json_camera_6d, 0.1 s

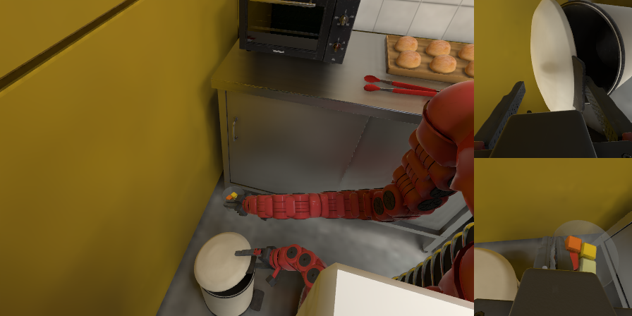R -39 188 1158, -61 9 79, 52 -71 48, 6. L 33 380 1049, -70 26 66, 63 65 42, 80. Camera 1509, -1 -67 -74
{"right": {"position": [-0.039, 0.188, 1.158], "rotation": [-0.604, -0.700, -0.381, 0.518, -0.709, 0.479], "gripper": 0.006}, "left": {"position": [0.033, 0.380, 1.049], "rotation": [0.320, -0.716, 0.621, 0.635, 0.648, 0.420], "gripper": 0.080}}

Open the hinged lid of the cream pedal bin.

{"right": {"position": [-0.039, 0.188, 1.158], "rotation": [-0.605, -0.699, -0.382, 0.518, -0.709, 0.478], "gripper": 0.000}, "left": {"position": [0.000, 0.336, 1.015], "rotation": [0.304, -0.710, 0.635, 0.618, 0.654, 0.436], "gripper": 0.080}}
